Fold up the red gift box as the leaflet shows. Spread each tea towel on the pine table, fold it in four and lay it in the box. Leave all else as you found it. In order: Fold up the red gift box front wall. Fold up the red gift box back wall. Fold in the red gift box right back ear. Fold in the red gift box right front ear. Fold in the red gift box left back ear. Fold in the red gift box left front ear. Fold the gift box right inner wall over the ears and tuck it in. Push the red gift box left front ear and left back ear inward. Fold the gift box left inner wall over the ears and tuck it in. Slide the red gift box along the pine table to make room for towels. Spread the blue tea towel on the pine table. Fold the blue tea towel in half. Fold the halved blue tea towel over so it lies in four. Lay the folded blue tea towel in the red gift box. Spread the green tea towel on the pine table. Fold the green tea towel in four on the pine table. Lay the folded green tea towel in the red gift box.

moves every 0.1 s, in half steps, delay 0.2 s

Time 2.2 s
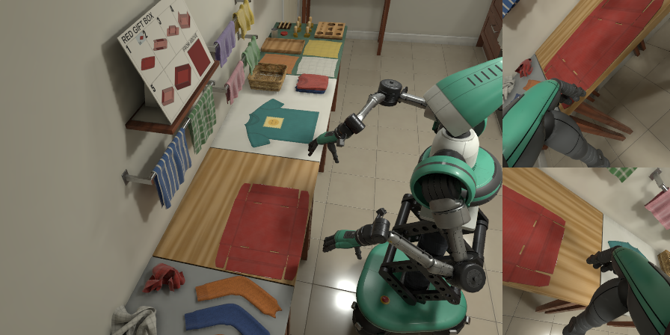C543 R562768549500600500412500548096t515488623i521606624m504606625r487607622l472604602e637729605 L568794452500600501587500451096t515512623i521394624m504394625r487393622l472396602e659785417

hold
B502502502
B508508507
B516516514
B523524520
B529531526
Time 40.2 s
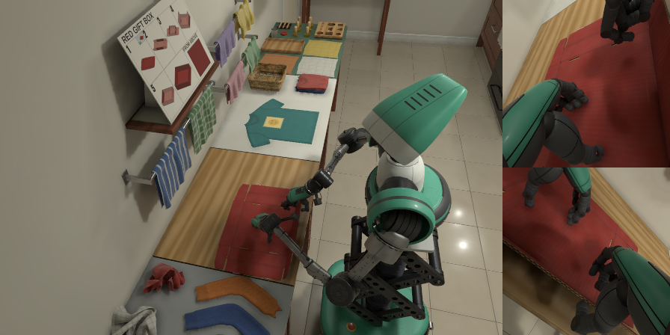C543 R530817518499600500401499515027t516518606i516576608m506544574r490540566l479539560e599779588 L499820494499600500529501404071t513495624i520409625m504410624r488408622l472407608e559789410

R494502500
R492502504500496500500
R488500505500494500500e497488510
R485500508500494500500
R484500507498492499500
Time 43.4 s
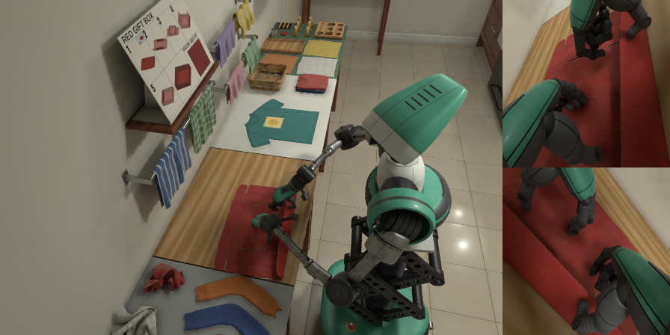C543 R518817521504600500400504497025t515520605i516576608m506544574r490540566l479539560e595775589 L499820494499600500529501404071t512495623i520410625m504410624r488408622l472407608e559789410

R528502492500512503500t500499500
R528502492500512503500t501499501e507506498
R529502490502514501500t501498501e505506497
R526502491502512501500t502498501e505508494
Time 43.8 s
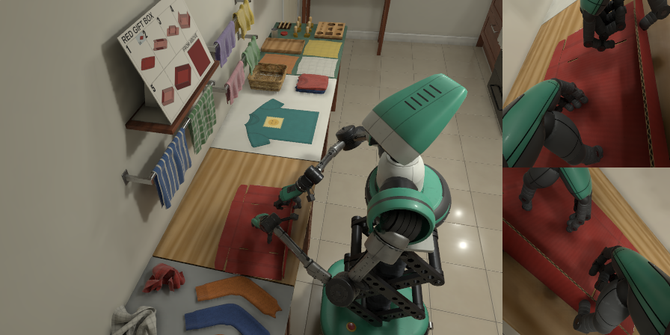C543 R524816519501600500400501506025t514520605i516576608m506544574r490540566l479539560e597777589 L499820494499600500529501404071t512496623i520410625m504410624r488408622l472407608e559789410

R521502491500508500500e505508494
R512502495500506500500t501499500e503506497
R505500497
R501502498500502500500
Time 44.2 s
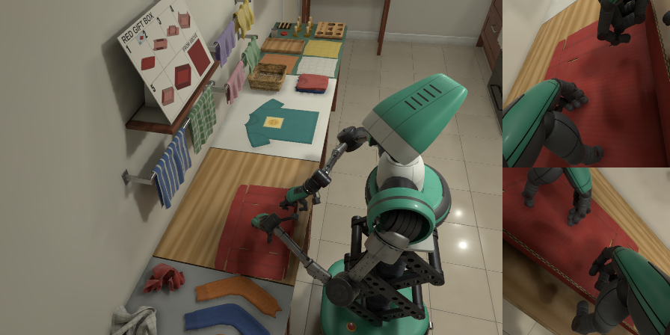C543 R530817518500600500401500514027t516518606i516576608m506544574r490540566l479539560e598778588 L499820494499600500529501404071t512495623i520410625m504410624r488408622l472407608e559789410

hold
hold
R497500500
hold
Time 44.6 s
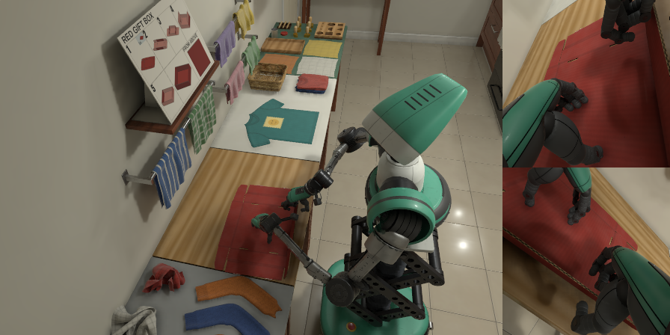C543 R530817517500600500401500515027t516518606i516576608m506544574r490540566l479539560e599778588 L499820494499600500529501404071t512495623i520410625m504410624r488408622l472407608e559789410

R497496503500498500500 L505526497t503479500i501518500m500514501r500516500l500515501
R499488507500496500500 L506522500t505464495i501526498m501518499
R500478516500496500500 L506518500498500496500t506449488i500533496m501522498l500512500
R499472520500494497500 L504514501t507452484i500527494m501516497
R498468524500492497500 L503504500t500515503i500497501m500498501
R498468527500492500500 L503492500497500497500t498531510i501485504
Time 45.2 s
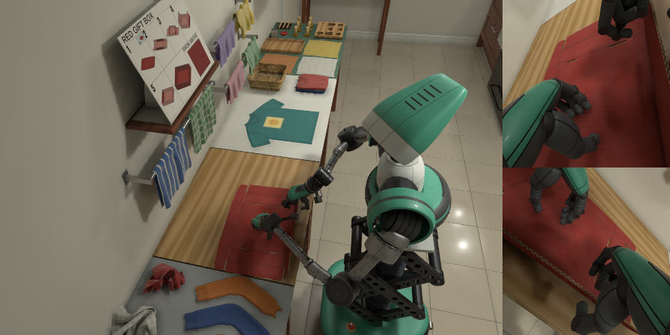C543 R531813520499600500401499513027t516518606i516576608m506544574r490540566l479539560e600776591 L499820495500600501529501404011t516457618i520433623m504429623r488424622l472422609e559789410

R499476523500494500500 L503488500i500484504m499491504
R500490513 L503492500i500492501m500496501
Li500499499m500499500
Li500501500m500501500
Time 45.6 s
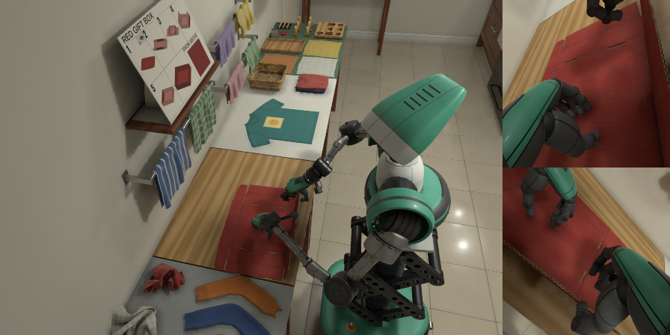C543 R530808525500600500400500508027t516518606i516576608m506544574r490540566l479539560e601772595 L500819494501600499529499404040t515480624i521424626m504424626r488424622l472422609e559789410

R500500500 L500500500m500501500
R499498507 L500492497500498500500i500501500
R496496517500498500500 L501484496502496501500
R490494528500496497500 L501474493502494501500
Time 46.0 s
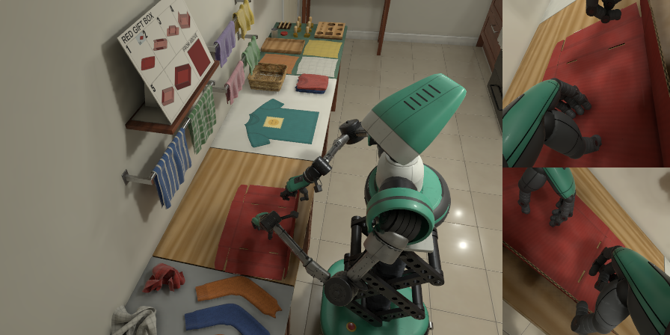C543 R530808525500600500400500508027t516518606i516576608m506544574r490540566l479539560e602772595 L500818494501600499529499404042t515482625i521424626m504425625r488424622l472422609e559789410

R486492535500496494500 L501470493502494501500
R481492539500496494500 L499464492503492503500
R476492540500496497500 L501464490504490501500
R473492538501496496500 L503466490504490501500
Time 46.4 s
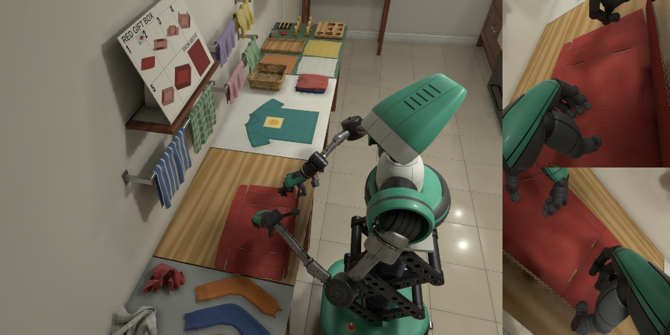C543 R527806532503600500400503505027t516518606i516576608m506544574r490540566l479539560e604768598 L500812493500600501534501406042t515482625i521425625m504425625r488424622l472422609e559788408

R472492534500496494500 L506468492503492503500
R468494528500496494500 L505474494502492501500
R465494523498494496500 L507480495502490501500
R462496517500496494500 L511486496503484503500
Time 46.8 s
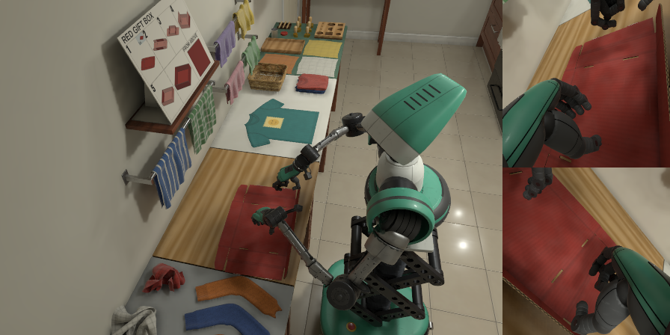C543 R521805539507600500400507502027t516518606i516576608m506544574r490540566l479539560e603765600 L501805491498600503540504408042t515482625i521425625m504425625r488424622l472422609e559788406

R457496514500500494500 L514490496506478505500
R451496508501502493500 L521494497508472506500
R445494506501504493500 L531496497508466506500
R442496504501504493500 L539496497508464506500
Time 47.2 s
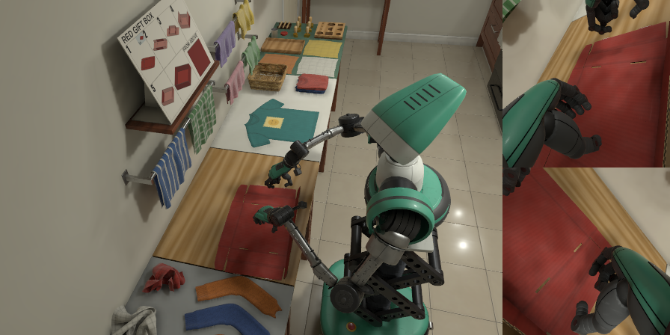C543 R512804542511599500401511501027t516518606i516576608m506544574r490540566l479539560e596766597 L504803491494600507553509416042t515482625i521425625m504425625r488424622l472422609e564790404

R439496504500504494500 L547498497506464508500
R436498501500504494500e446490468 L551498498506464508500
R438498500501504493500 L550498500506462508500
R442498498501504493500 L547498500506462508500
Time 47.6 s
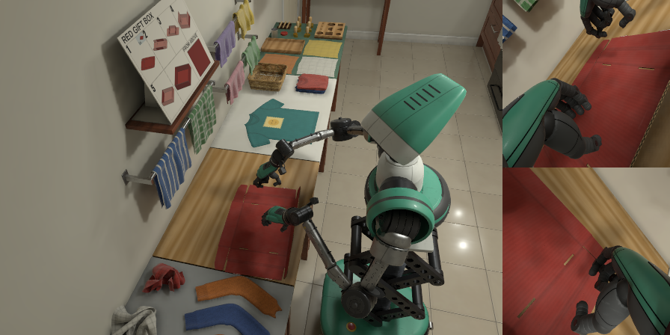C543 R499803542517598499402517503027t516518606i516576608m506544574r490540566l479539560e586765590 L513802490487599510573516434042t515482625i521425625m504425625r488424622l472422609e575794402

R446498496500504494500 L543502502506464508500
R450498494500504494500 L536504504506468508500
R454500493500506494500 L532506506505472507500
R458500488500506494500 L529510506502476507500
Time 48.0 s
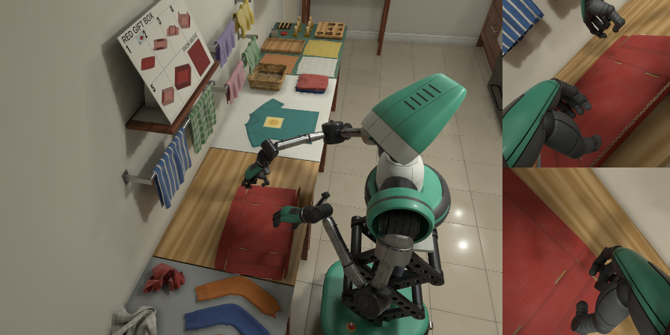C543 R488803541523597498403523506027t516518606i516576608m506544574r490540566l479539560e575763582 L521802491478597511587524456042t515482625i521425625m504425625r488424622l472422609e587799406

R459498486501506496500 L528516508500478506500
R465498486501504496500 L523520507500480506500
R469500487500504497500 L518522507500480506500
R475500489500504497500 L512522507502484504500
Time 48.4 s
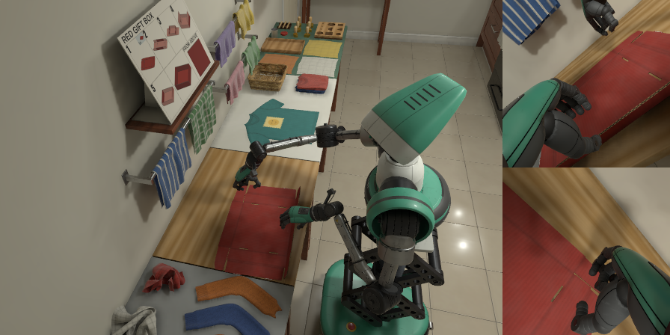C543 R480803538528596497404528509027t516518606i516576608m506544574r490540566l479539560e567760573 L526805492472596509591529472042t515482625i521425625m504425625r488424622l472422609e594801409

R482500493500502497500 L506524505500490503500
R487498494 L500524503
R488498495500500500500 L496526502500498500500
R493500496 L493524502
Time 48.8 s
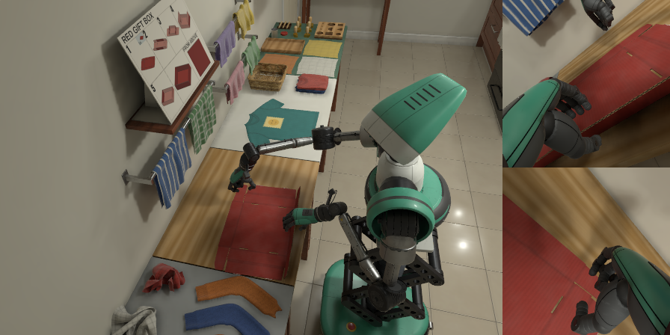C543 R475803537530595496405530511027t516518606i516576608m506544574r490540566l479539560e563757567 L528810493469595507593531480042t515482625i521425625m504425625r488424622l472422609e598802411

R494500498 L493522502
L493520502
R498498499500500497500 L493516502500498500500
L494508500
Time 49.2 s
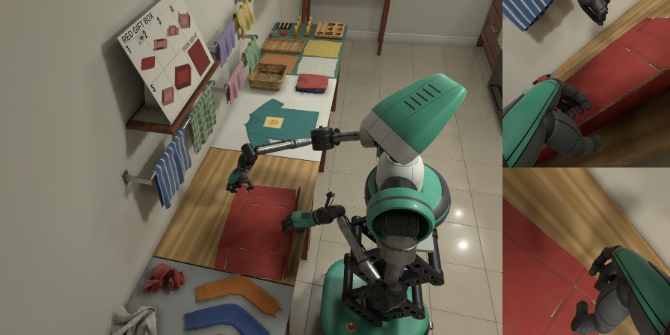C543 R474803536530595497405530511027t516518606i516576608m506544574r490540566l479539560e562757566 L526815493470595507593531480042t515482625i521425625m504425625r488424622l472422609e599802411

R500500500500500500500 L497502500500500500500
hold
hold
hold
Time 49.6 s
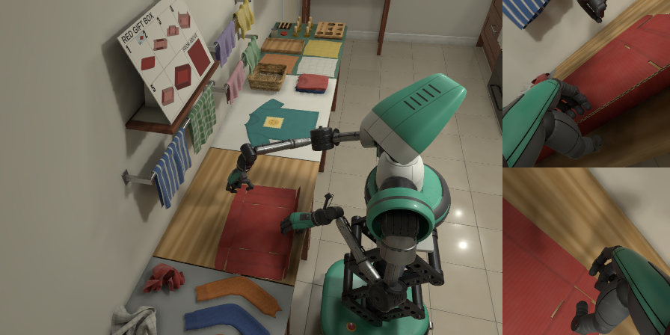C543 R474803536531595496406531511027t516518606i516576608m506544574r490540566l479539560e562757565 L525816494470595506593531481042t515482625i521425625m504425625r488424622l472422609e599802411

hold
R500498500
hold
R503498500
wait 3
Lt500495500i500504500m500504500r500504500l500505500
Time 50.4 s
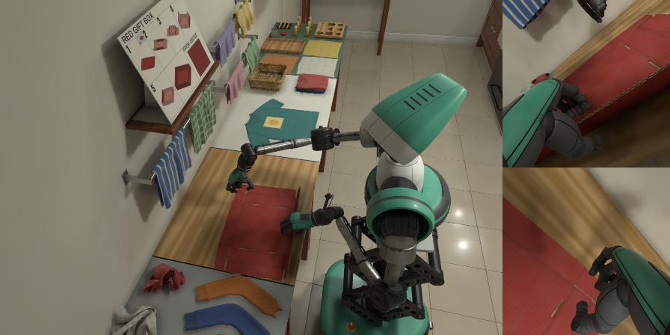C543 R474803536531595496406531511027t516518606i516576608m506544574r490540566l479539560e562757566 L525816494470595506593531481042t515482625i521425625m504425625r488424622l472422609e599802411

Lt500494500i500505500m500505500r500505500l500506500
Lm500505500r500505500l500506500
Lt500495500i500505500m500505500r500505500l500506500
Lt500495500i500505500m500505500r500505500l500505500
Lt500495500i500505500m500505500r500505500l500505500
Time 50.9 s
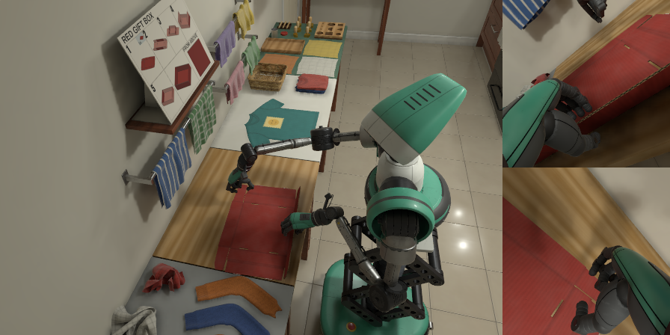C543 R474803536531595496406531511027t516518606i516576608m506544574r490540566l479539560e562757566 L525816494470595506593531481031t515476625i521430625m504430625r488429622l472428609e599802411

Lt500495500i500505500m500505500r500505500l500505500
Lt499495500i500505500m500505500r500505500l500505500
Lt499495500i500505500m500505500r500505500l500505500
Lt500495500i500505500m500505500r500505500l500505500
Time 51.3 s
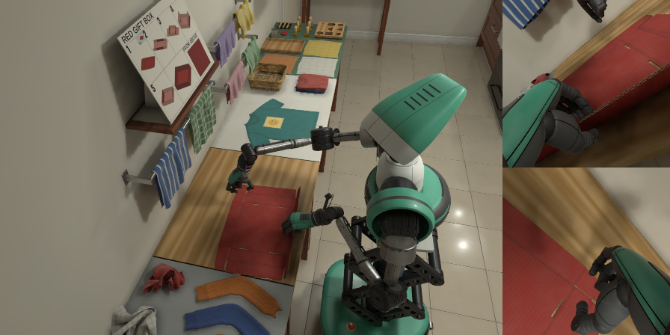C543 R474803536531595496406531511027t516518606i516576608m506544574r490540566l479539560e562757566 L525816494470595506593531481019t516470625i521436625m504436625r488436622l472435609e599802411

Lt500494500i500505500m500505500r500505500l500505500
Lt500494500i500505500m500505500r500505500l500505500
Lt500494500i500505500m500506500r500505500l500505500
Lt500494500i500505500m500506500r500505500l501505500
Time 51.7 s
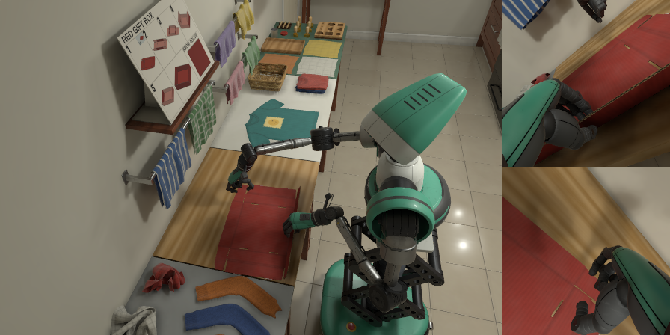C543 R474803536531595496406531511027t516518606i516576608m506544574r490540566l479539560e562757566 L525816494470595506593531481007t515464625i521442625m504442626r488442622l472441609e599802411

Li500506500m500505500r500505500
Lt501492498i500502499m500501499r500505500l500504500
Lt501485494i500504497m500502497r500502499
L500500500t502479491i499507496m500503497r500503499
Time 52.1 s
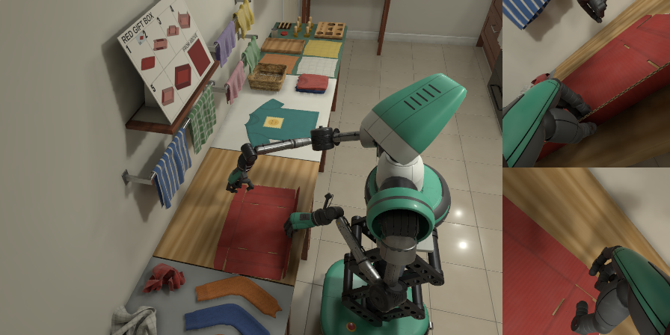C543 R474803536531595496406531511027t516518606i516576608m506544574r490540566l479539560e562757566 L525816494470595506593531481000t515462626i521447626m504447627r487447622l473447609e599802411

Lr501504498l501501500
Li499509497m500506498r501503499
Li500510496r501503499l501501500 B496500499
B484500495
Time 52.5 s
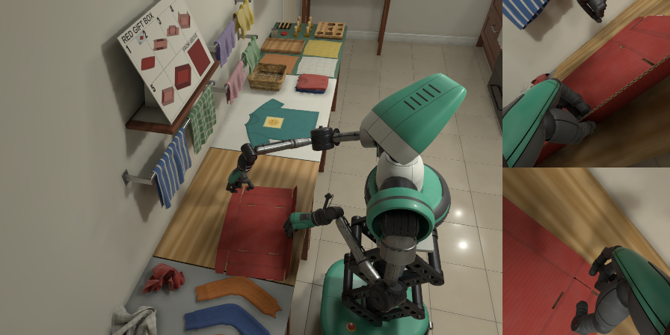C543 R474803536531595496406531511027t516518606i516576608m506544574r490540566l479539560e562757566 L525816494470595506593531481000t515459624i521446625m504446625r487448622l472449609e598802411

Lm501505498 B470501491
B463501489
B468501490
B482500494
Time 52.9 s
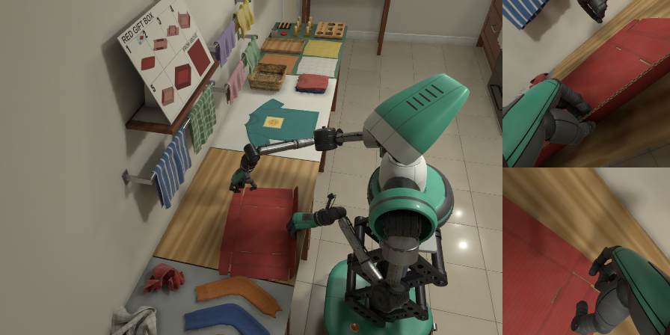C543 R483803537531595496406532512027t516518606i516576608m506544574r490540566l479539560e574757564 L533816493470595507593531479000t516459625i522446625m504447625r488448622l473450609e607802409

hold
hold
R492506504
hold
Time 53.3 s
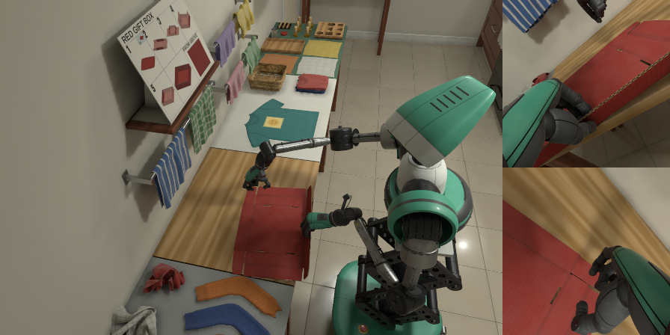C543 R491803537530595496406531514027t516518606i516576608m506544574r490540566l479539560e579757564 L540816493470595507592531478000t516459625i522446625m504447625r488449622l473450609e611802408

hold
hold
hold
hold
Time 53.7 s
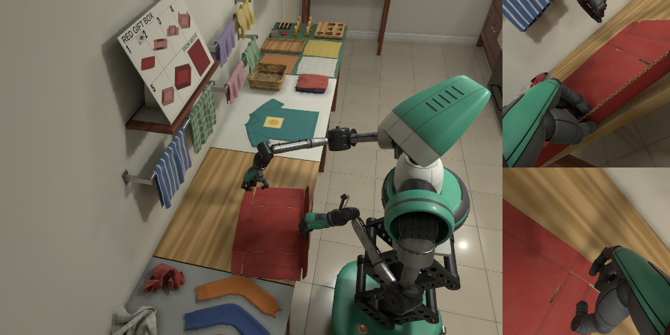C543 R491802537530595496406531514027t516518606i516576608m506544574r490540566l479539560e580757564 L541816493470595507592531478000t516459625i522446625m504447625r488449622l473450609e611802408

hold
hold
R501498498 L507498498
R496500499 L513500498
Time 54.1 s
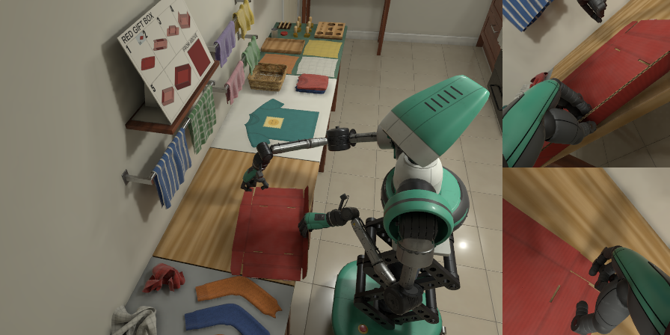C543 R490803537531595495406531514027t516518606i516576608m506544574r490540566l479539560e579757564 L540816493470595507592531478000t516459625i522446625m504447625r488449622l473450609e611802408

R494502498500502497500 L518500494500502500500
R494502498 L521498494
R494502498 L524498494
R494504498500502500500 L522500495500502500500
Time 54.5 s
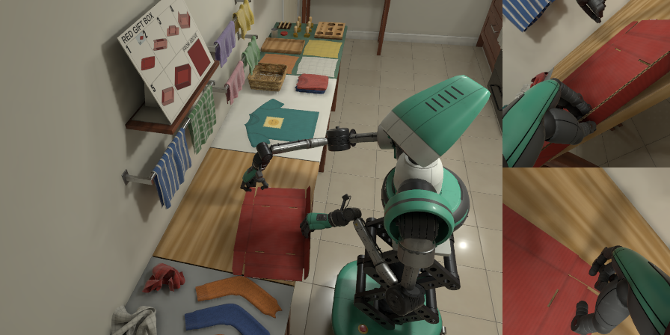C543 R490803537532595495406532515027t516518606i516576608m506544574r490540566l479539560e578756562 L543816492470595507592531477000t516459625i522446625m504447625r488449622l473450609e613801406

R494508498 L519500495
R494510498500502497500 L515500494t500482493i498510496m500504498r500502499
R494510495500502497500 L514500496500502500500
R495510493 L511500496
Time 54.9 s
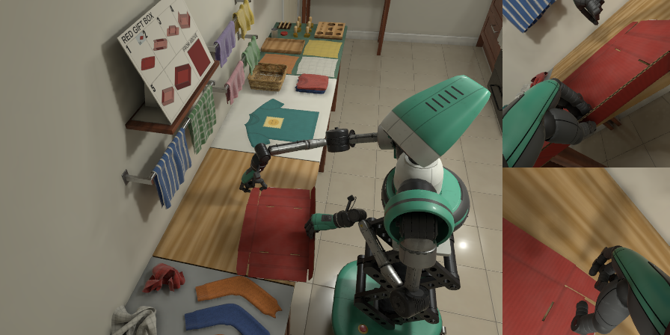C543 R488804536532595495407533516027t516518606i516576608m506544574r490540566l479539560e577755559 L547816491470595508592531476000t516459625i522446625m504447625r488449622l473450609e615801404

R495512496500502500500 L508500496503502505500
R495518496 L507502498504500511500
R498522496 L506504500504500514500
R498522496 L506506500504500511500
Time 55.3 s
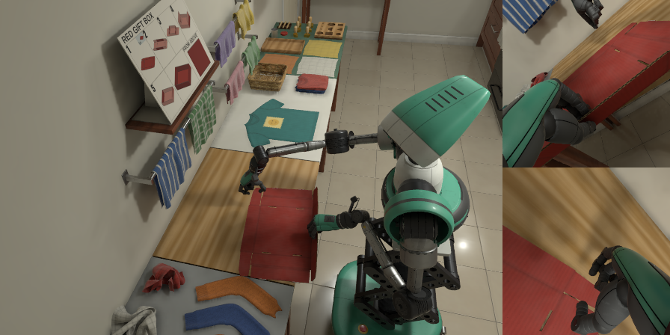C543 R487807535533594494407534517027t516518606i516576608m506544574r490540566l479539560e576755557 L549816490467594509591534475000t515459625i520446625m504447625r488449622l473450609e617799401

R497518497 L503504500504500508500
R500514497 L503504500502500507500
R500508500
R500504500
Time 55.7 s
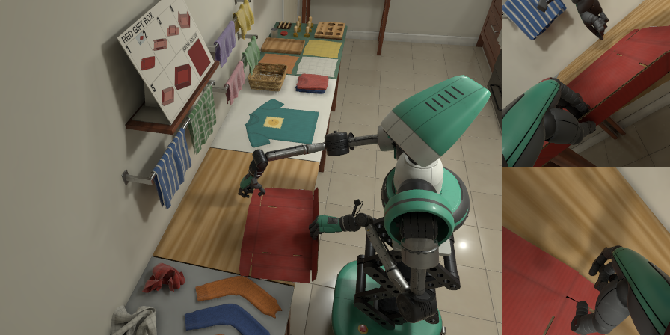C543 R487811534533594494407534517027t516518606i516576608m506544574r490540566l479539560e576756555 L550817490460591511588541476000t515459624i520446625m504447625r488449622l473450609e618798399

L500502500
hold
Lt501479491i500512495r500503499
L499500502500504500500t502473487i499515493m501506497r501504498l500501500
